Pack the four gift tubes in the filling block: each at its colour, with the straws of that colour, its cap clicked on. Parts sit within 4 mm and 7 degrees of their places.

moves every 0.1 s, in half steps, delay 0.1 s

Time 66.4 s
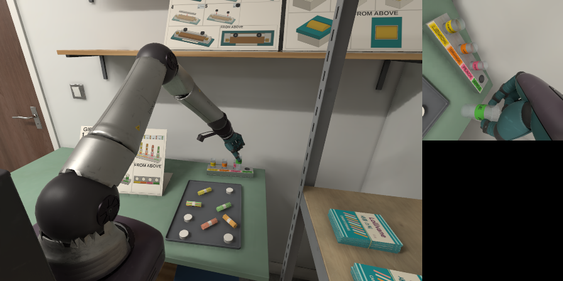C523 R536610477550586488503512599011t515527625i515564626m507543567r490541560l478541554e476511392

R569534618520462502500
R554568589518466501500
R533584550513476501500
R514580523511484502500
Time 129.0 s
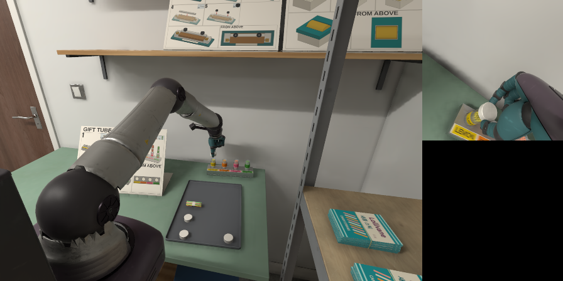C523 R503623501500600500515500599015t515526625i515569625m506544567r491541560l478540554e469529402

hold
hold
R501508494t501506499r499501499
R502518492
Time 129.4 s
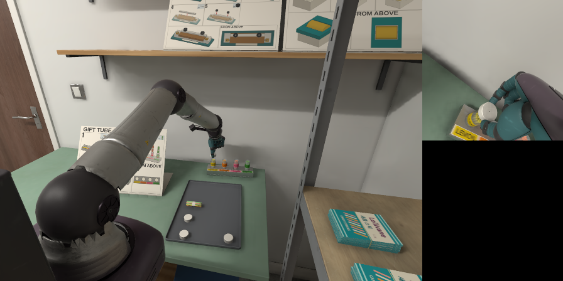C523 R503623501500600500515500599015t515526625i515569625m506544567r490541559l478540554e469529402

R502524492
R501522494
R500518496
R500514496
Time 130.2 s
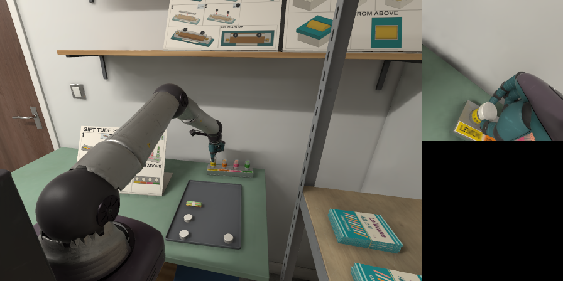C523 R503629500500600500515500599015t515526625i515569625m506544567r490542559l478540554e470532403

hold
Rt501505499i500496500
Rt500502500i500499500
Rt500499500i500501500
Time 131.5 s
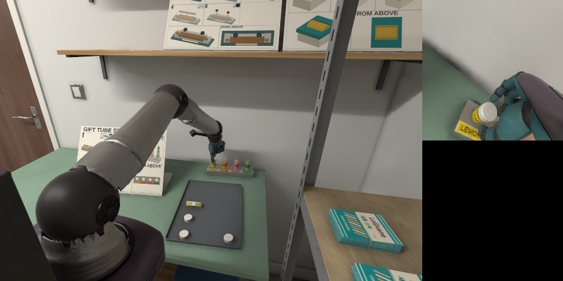C523 R503629500500600500515500599027t515517625i515576625m506544574r490540565l478540558e470532403

Rr500501502l501500501
R499494497l501499501
R499488497
R498464492
R495442481499500497500
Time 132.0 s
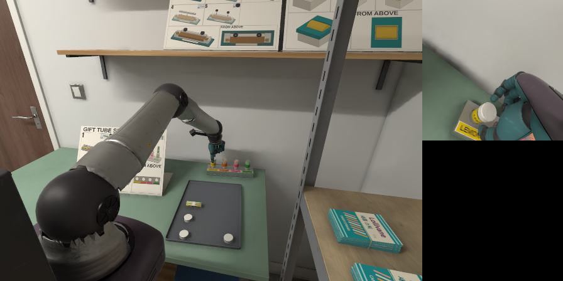C523 R503628500500600500515500599027t515517625i515576625m506544574r490540566l479539559e470531403

R484442441499500490500
R470462395498500485500
R457492358496500479500
R452514340496500476500
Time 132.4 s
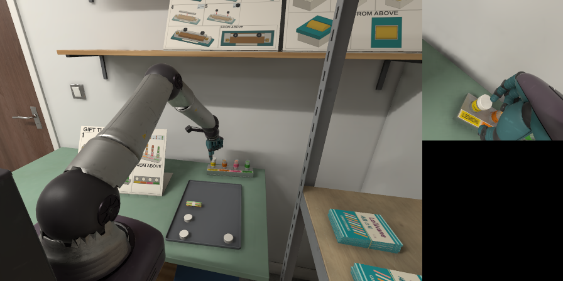C523 R499621486507600500515499599027t515517625i515576625m506544574r490540566l479539559e466513396

R451530333495500478500
R453538329495500481500
R454538328496500491500
R454538328497500501500e585464437
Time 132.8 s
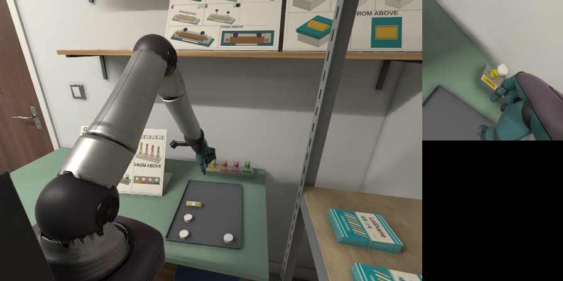C523 R491626458519598498515499599027t515517625i515576625m506544574r490540566l479539559e468500386

R456536329500500512500e613480428
R458536330502500520500
R460534338504500524500
R463534349503498525500
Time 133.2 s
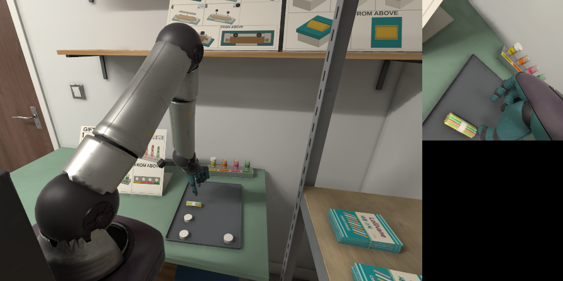C523 R484632430511599498516500599027t515517625i515576625m506544574r490540566l479539559e488498373

R467534377504498521500
R474534407501500517500
R484526446
hold
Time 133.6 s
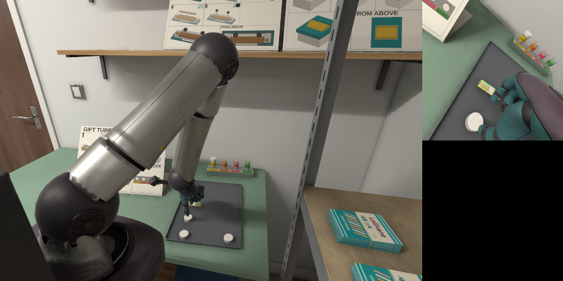C523 R479638412501600500515500599027t515517625i515576625m506544574r490540566l479539559e502504366

hold
hold
hold
R499510497
R499520497
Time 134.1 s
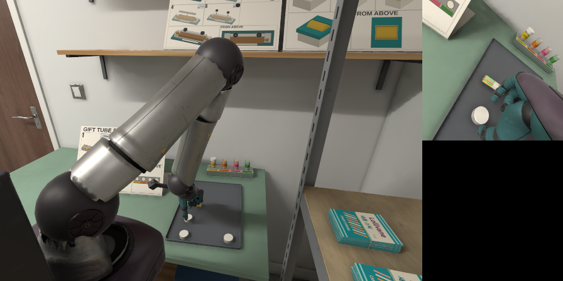C523 R478639411500600500515500599027t515517625i515576625m506544574r490540566l479539559e503505366

R498530496
R499530497
R499526497
R498520499
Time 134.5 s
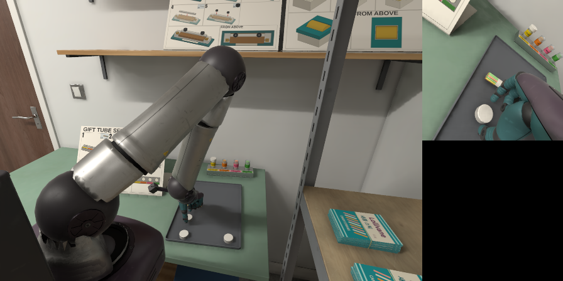C523 R478643411500600500515500599027t515517625i515576625m506544574r490540566l479539559e506510368

R498512499
hold
hold
hold
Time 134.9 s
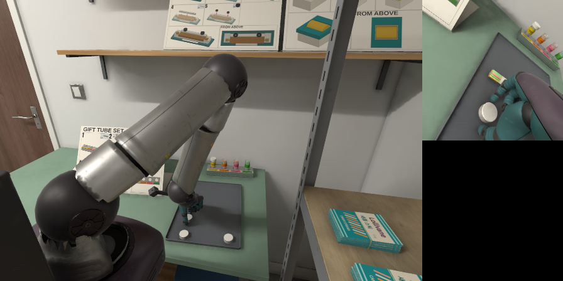C523 R478645411500600500515500599027t515517625i515576625m506544574r490540566l479539559e506512369

Rt500506500i500495500
hold
Rt500506500
Rt500505500i500495500
Rt500505500
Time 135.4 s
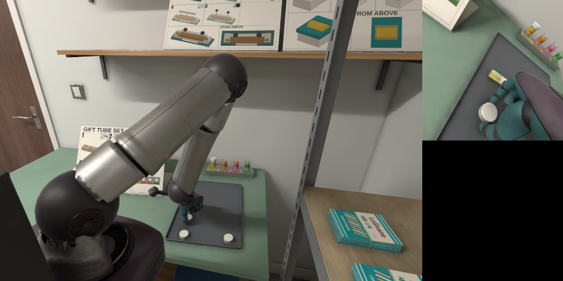C523 R478645411500600500515500599017t515524625i515570625m506544574r490540566l479539559e506512369

Rt500506500i500495500
Rt500503499i500498499
Rt500506498i500494498m500500498r500500498l500500498
Rm500500497r500500497
Rm500500497r500500497l501500497
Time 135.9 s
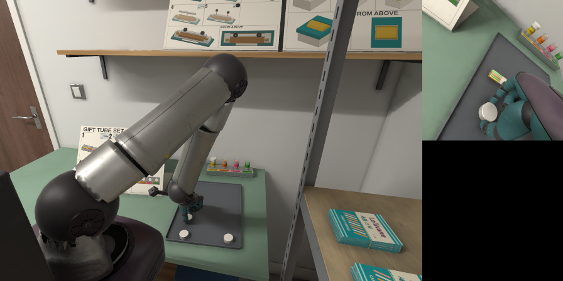C523 R478645411500600500515500599016t515526624i515569625m506544573r490540565l478539558e506512369

Rt500506499m500500497r500500497
Rm500500497r500500497l501501498
Rm500500497r500500497l500501498
hold
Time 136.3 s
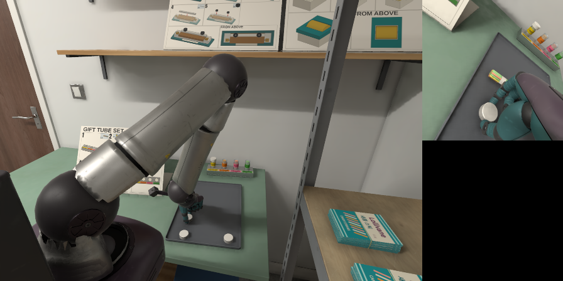C523 R478645411500600500515500599015t515526624i515569625m506544568r490540561l479540555e506512369

R501494498
R509470505m500500499r500501499l500500499e496474479
R519444519e481446465
R548430548501502498500
R576434579500504500500
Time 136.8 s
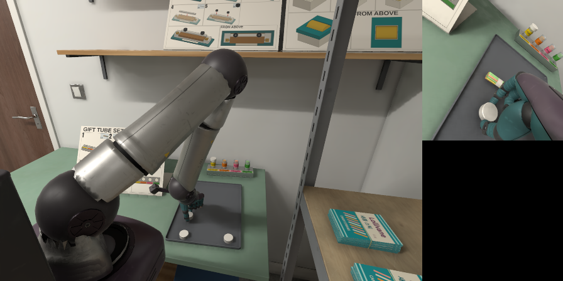C523 R480640413500600500515500599015t515526624i515569625m506544567r490541560l478540554e504505365

R601444603500506500500
R611452614502508501500
R613456619502508501500
R608458623500508500500
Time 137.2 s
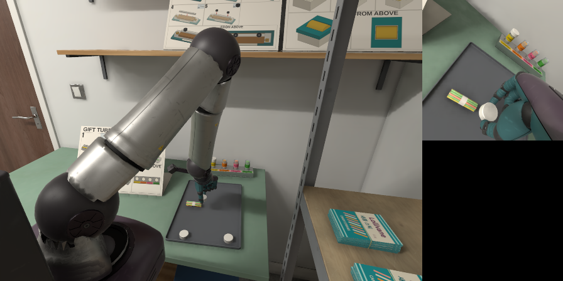C523 R499630433500600500520500598015t515526624i515569625m506544567r490541559l478540554e501501364

R593458633500508500500
R575458643501510498500
R551458652501510498500
R532458660501510498500
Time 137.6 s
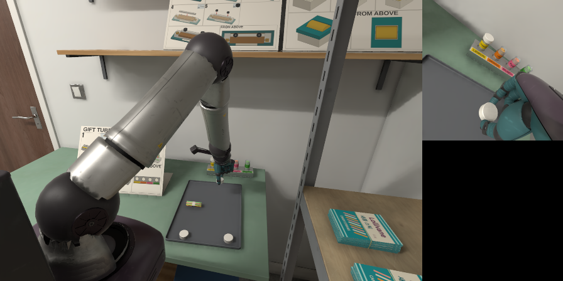C523 R513624456500600499525501597015t515526624i515569625m506544567r490541559l478540554e494504374

R519460663501508498500
R511462663503508499500
R509474655503508499500
R506490641
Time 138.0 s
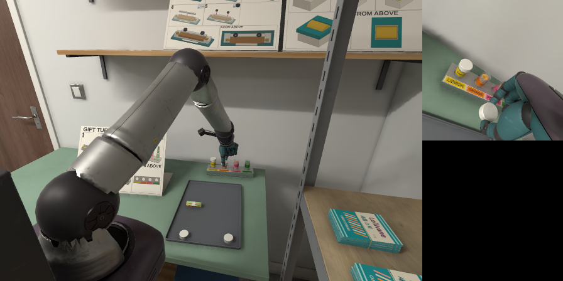C523 R516618484499600500529501596015t515526624i515569625m506544567r490541559l478540554e482515391

R504516603501504498500
R502536562
R502534524501502498500
hold
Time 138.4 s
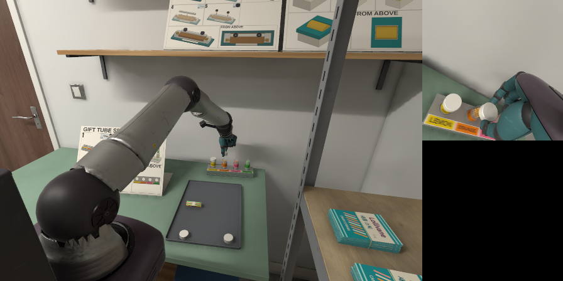C523 R517621498500600499531501595015t515526624i515569625m506544567r490541559l478540554e479529399

hold
hold
hold
Rt499506499r500501499
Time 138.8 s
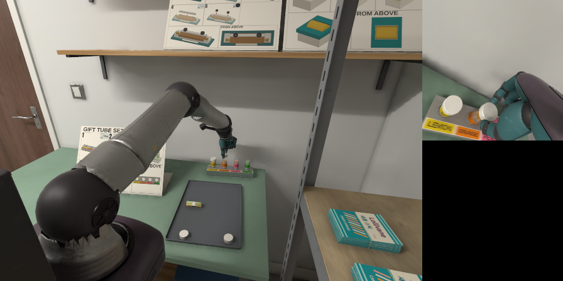C523 R517623498500600500531500595015t515526624i515569625m506544567r490541559l478540554e479530399

R501506498
R503516499503500499500
R503524499
R503526499
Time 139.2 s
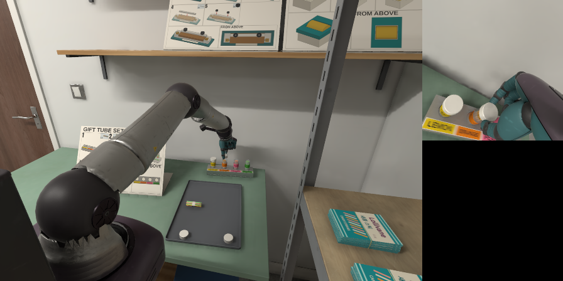C523 R517625499500600501531499595015t514526624i515569625m506544567r490542559l478540553e480532399

R502522497502500501500
R502518497
R500514496
R499510497
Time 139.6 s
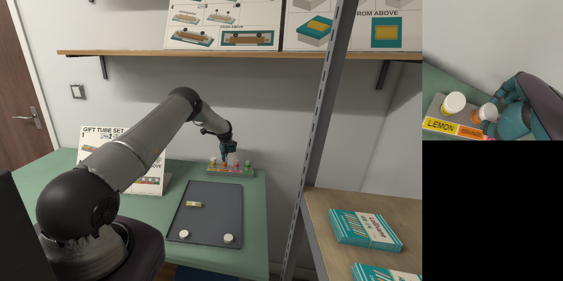C523 R517629499500600501531499595015t514526624i515569625m506544567r490542559l478540553e481534400

R499506497
R499504497
hold
hold
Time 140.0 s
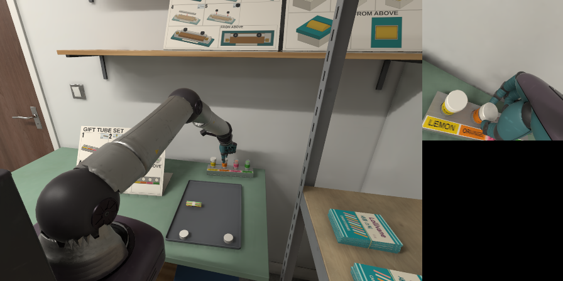C523 R517630499500600501531499595015t514526624i515569625m506544567r490542559l478540553e481535400

hold
Rt501504499i501495500
Rt500501500i500498500
Rt500499500i500501500
Rt500497500i500503500
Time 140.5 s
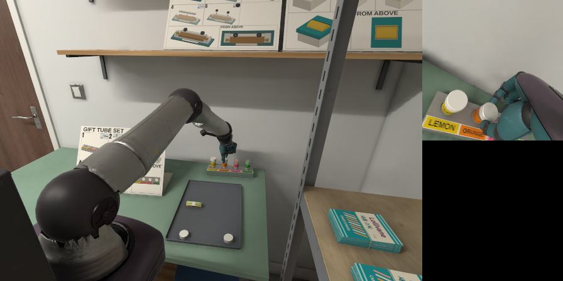C523 R517630499500600501531499595016t514525625i515569625m506544567r490542559l478540553e481535400

Rt500495500i500505500
Rt500492500i500507500m500500503r500499503l500499502
Rt500494500i500504500m500500505r500499505l500499504
Rt501497500m500500506
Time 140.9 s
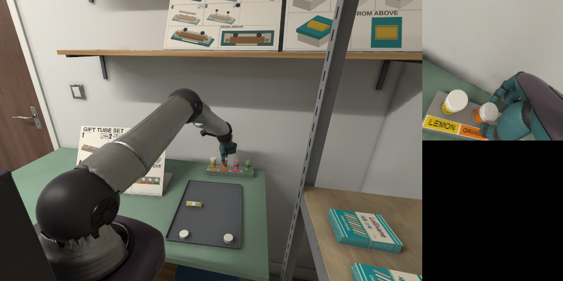C523 R517630498500600501531499595026t514519625i515576625m506544568r490541560l478540555e481535400

Rr500499503l501500504
Rm500500502r500500502l501500502
Rm500500501r500500502
Rm500500501l500500501
R500496500
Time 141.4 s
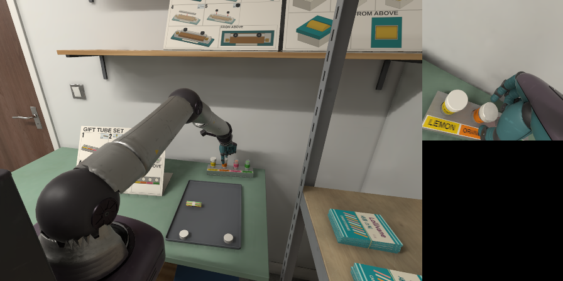C523 R517630498500600501531499595028t515517625i515576625m506544574r490541566l479539559e481535400

R501494498
R499488497
R500466493
R504444481500502500500
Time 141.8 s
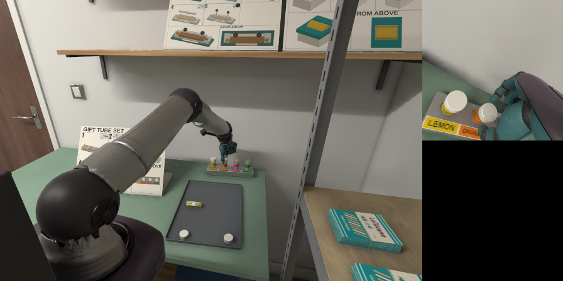C523 R517628498500600501531499595028t515517625i515576625m506544574r490541566l479539560e481533400

R517440440500508500500
R532456393500516500500
R542484357500522500500
R546506343500526500500
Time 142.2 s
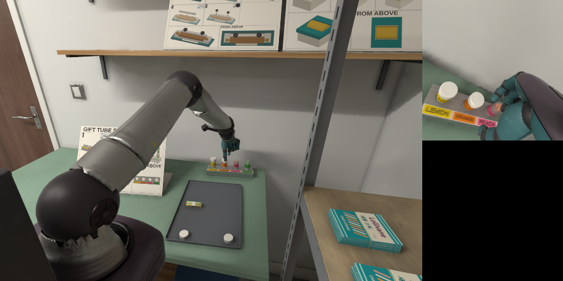C523 R522620485500600502538498592028t515517625i515576625m506544574r490541566l479539560e482517392

R546522339497530501500
R544526338497532501500
R538528336497532501500
R527528334500534500500
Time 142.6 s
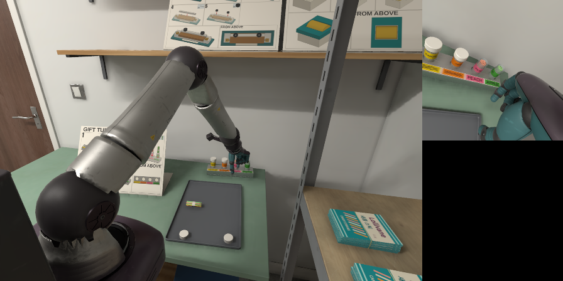C523 R529624458500600501554499584028t515517625i515576625m506544574r490541566l479539560e486506383

R510528333500534500500
R491528333498534499500
R471528335497534501500e505466461
R458528337497532501500e505472465
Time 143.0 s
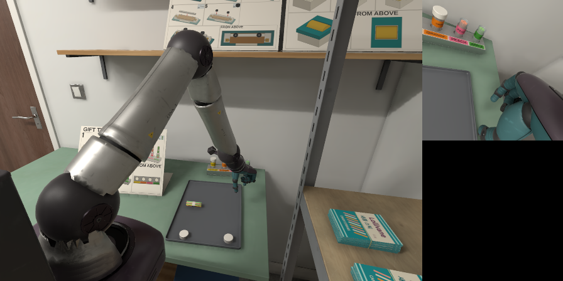C523 R528630426500600501572499570028t515517625i515576625m506544574r490541566l479539560e488499375

R450528339497532501500e512478465
R446528341499528502500e516486470
R448528350500526500500e524496475
R454528363500522500500e531506479
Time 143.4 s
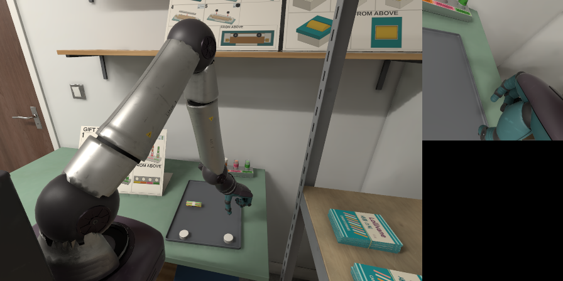C523 R520635400500600501582499557028t515517625i515576625m506544574r490541566l479539560e491496369

R463528391500516500500e535518488
R472530422499510502500e534524495
R485522456e523520500
Re512510500
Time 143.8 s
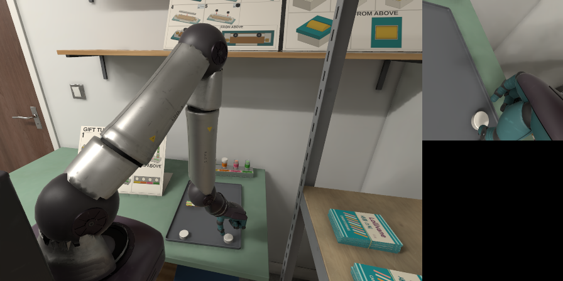C523 R515639388500600501585500552028t515517625i515576625m506544574r490541566l479539560e496500367

hold
hold
hold
R499508502498500499500
R499518502
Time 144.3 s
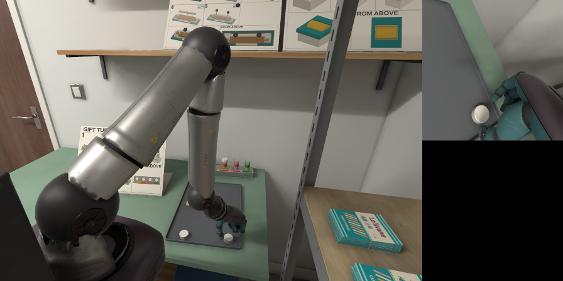C523 R515639387500600500585500552028t515517625i515576625m506544574r490541566l479539560e497500368

R499526502
R500528500
R498522499
R498518499
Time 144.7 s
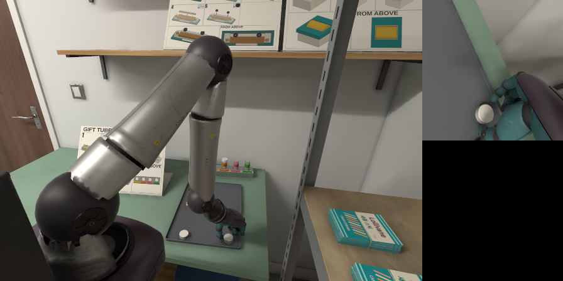C523 R515644388500600500585500552028t515517625i515576625m506544574r490541566l479539560e499505371

hold
hold
R499500497
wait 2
Rt500505500i500495500
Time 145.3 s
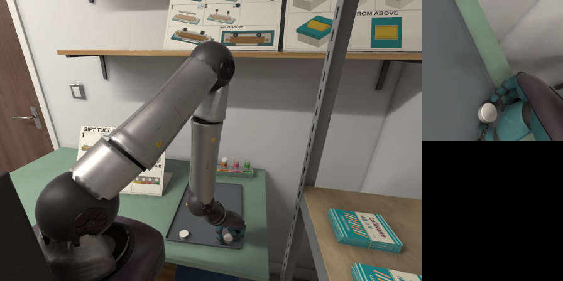C523 R515645388500600500585500552028t515517625i515576625m506544574r490541566l479539560e499506371

hold
Rt500505500i500495500
Rt500505500i500495500
Rt500504500i500495500
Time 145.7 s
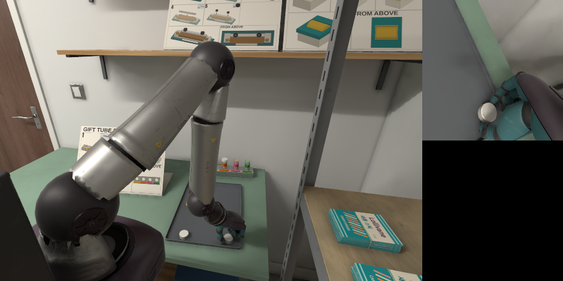C523 R515645388500600500585500552019t515523625i515570625m506544574r490541566l479539560e500506371

Rt500505500i500495500
Rt500502500i500498500
Rt500506498i501494498m500500498r500500498l500500498
Rm500500497r500500497
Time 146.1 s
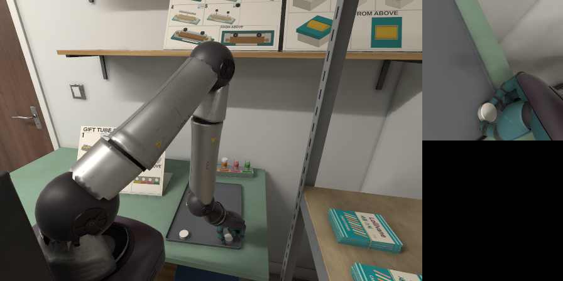C523 R515645388500600500585500552016t515525625i515568625m506544574r490541565l479539559e499506371

Rt500507499i501493499m500500497l501500497
Rm500500497r500500497
Rm500500497r500500497l501501498
Rm500500497l500500498
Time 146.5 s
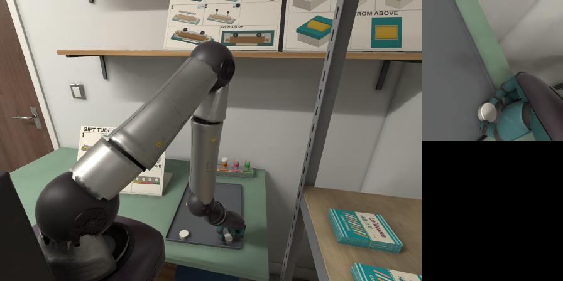C523 R515645388500600500585500552015t515525625i515568626m507544569r490541561l479540556e499506371

hold
R500496500t501507498m500500498r500501498l500501498
R500474507
R504450521501500503500
R511438560503496511500
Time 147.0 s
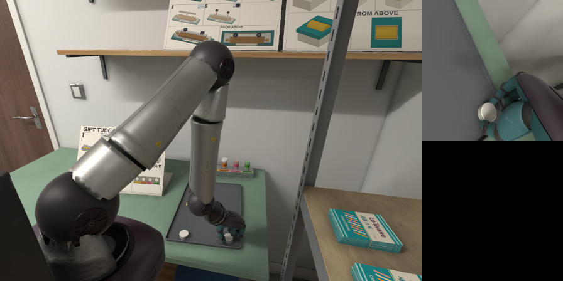C523 R516642389500600500585500552015t515526624i515568626m507544567r490541559l479541554e497503370

R519442600505492519500
R526456635505486526500
R528466650506484529500
R529472653504484528500
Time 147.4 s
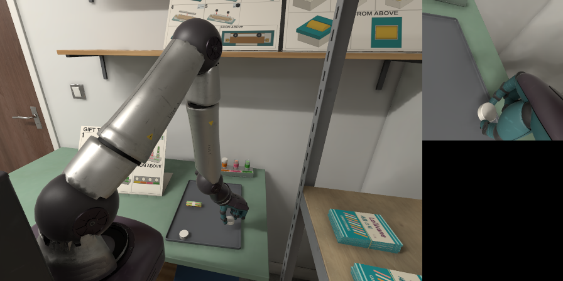C523 R519634409487599502581510557015t515526624i515568626m507544566r490541559l479541553e492496367

R528474655503482525500
R526474654502482520500
R525476655503482514500
R525476655502484504500
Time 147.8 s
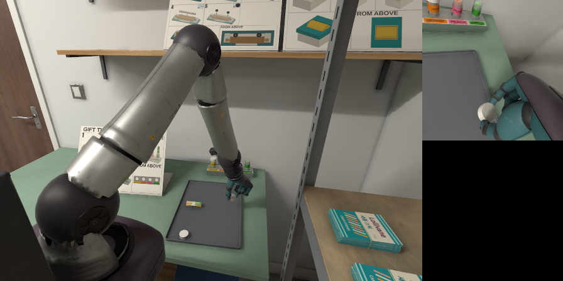C523 R523630435474597501573519566015t515526624i515568626m507544566r490541559l479541553e492501374

R524476654502484497500
R521474655501484487500
R519474654501486479500
R518474656502488473500
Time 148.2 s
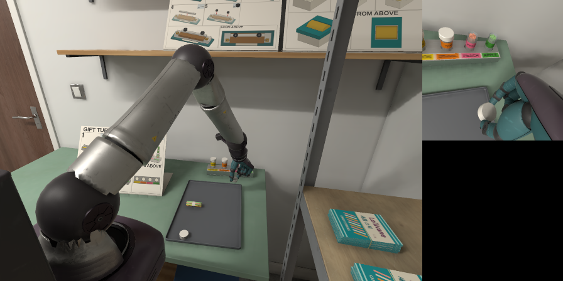C523 R528626462478598499567516572015t515526624i515568626m507544566r490541559l479541553e485511387

R519474654501488471500
R517478646503490472500
R515482630504490474500
R511494602503492479500
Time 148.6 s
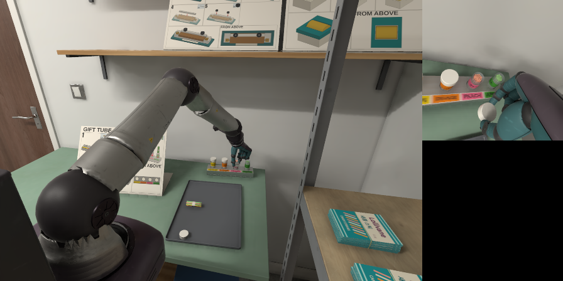C523 R531623484492600498565507576015t515526624i515568626m507544566r490541559l479541553e476527399

R509504573
R506508541502498492500
R504504516
hold
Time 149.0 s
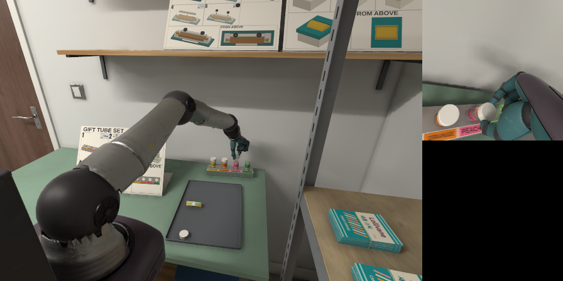C523 R533624497500600499563501578015t515526624i515568626m507544566r490541559l479541553e476538403

hold
hold
R499506497505500496500
R499514497508500495500
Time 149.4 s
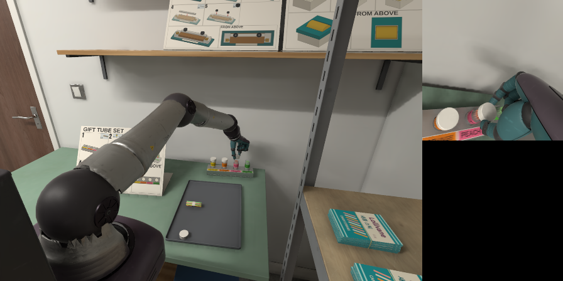C523 R533624497500600500563500578015t515526624i515568626m507544566r490541559l479541553e476538403

R499520497
R499520497504500498500
R499518497
R499512497
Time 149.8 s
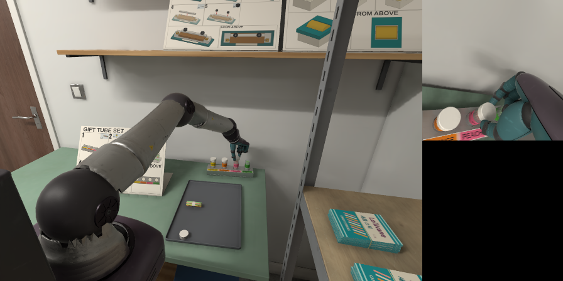C523 R533627497502600503563496578015t515526624i515568626m507544566r490541559l479541553e475539403

R499508497
R499506497
hold
hold
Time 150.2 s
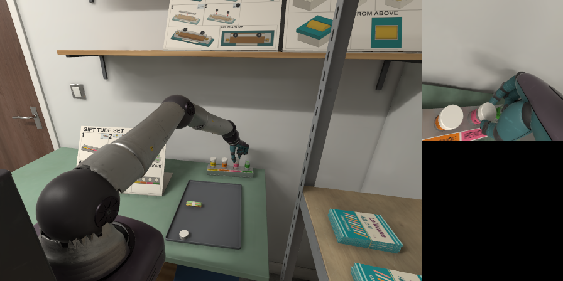C523 R533629497503600503563496578015t515526624i515568626m507544566r490541559l479541553e475540403

hold
Rt500504500i500494499
Rt500502500i500498500
Rt500499500i500501500
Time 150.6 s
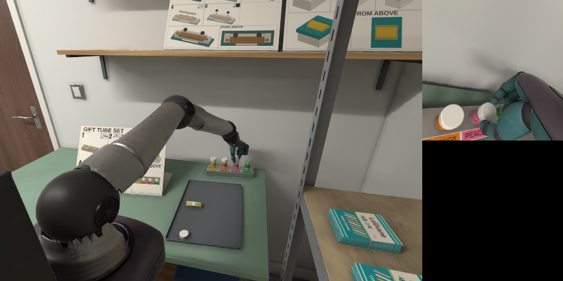C523 R533629497503600503563496578016t515525625i515568626m507544566r490541559l479541553e475540403

Rt500497500i500504500
Rt500495500i500505500
Rt500493500i500507500m500500504r500500502l500499502
Rt500495500m500500506l500498503
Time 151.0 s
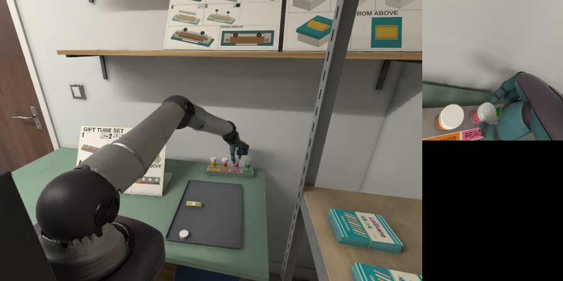C523 R533629497503600503563496578026t515519625i515575626m507544569r491541560l479540555e475540403

Rm500500506l500498503
Ri500500499r499500502l501499503
hold
Rm500500501r500500502
Rr500500502l500500501
